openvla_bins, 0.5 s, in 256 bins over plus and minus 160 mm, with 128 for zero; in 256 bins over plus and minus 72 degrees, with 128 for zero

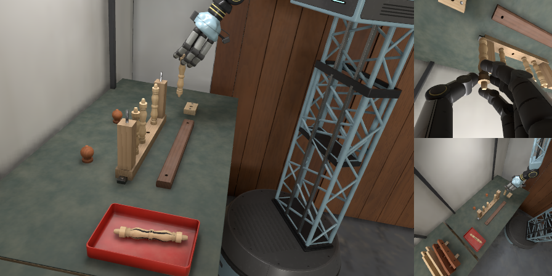R -81 -292 1137, -60 74 30, 21 50 -84, 19, tips 0 -20 175, 30 3 176, 0 22 178, -30 2 176. Camera 571, 13 -86 -49

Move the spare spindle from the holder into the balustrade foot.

111 178 36 129 122 125 8 128 128 128 128 128 128 128 128 128 128 128 128
